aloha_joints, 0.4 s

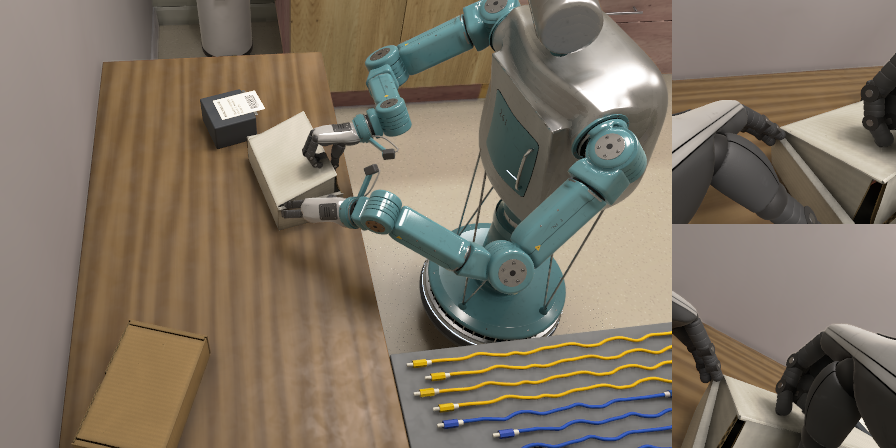R joints 69 18 -64 106 -8 -87 83, 643 -50 904, 56 11 -82, 81 -27 52, 34, tips -18 -20 111, 15 28 99, 5 29 78. L joints 62 18 -38 83 55 -58 42, 653 24 862, -7 -67 -73, -99 12 -2, 96, tips 15 12 123, 21 -102 125, 4 -107 125. Torso joints 188. Base. Camera 948 870 1940, -24 -57 -79, -95 32 6
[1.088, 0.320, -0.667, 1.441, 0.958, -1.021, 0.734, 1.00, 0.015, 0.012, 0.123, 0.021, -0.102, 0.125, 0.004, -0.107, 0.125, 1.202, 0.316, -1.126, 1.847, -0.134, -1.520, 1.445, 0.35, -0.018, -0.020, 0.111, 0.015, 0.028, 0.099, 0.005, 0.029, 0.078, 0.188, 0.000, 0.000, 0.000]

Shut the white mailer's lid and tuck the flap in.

[1.104, 0.313, -0.676, 1.416, 0.970, -1.069, 0.746, 0.90, 0.015, 0.012, 0.123, 0.014, -0.090, 0.127, 0.004, -0.107, 0.126, 1.175, 0.340, -1.121, 1.908, -0.087, -1.554, 1.409, 0.34, -0.016, -0.020, 0.111, 0.017, 0.031, 0.102, 0.005, 0.031, 0.082, 0.187, 0.000, 0.000, 0.000]
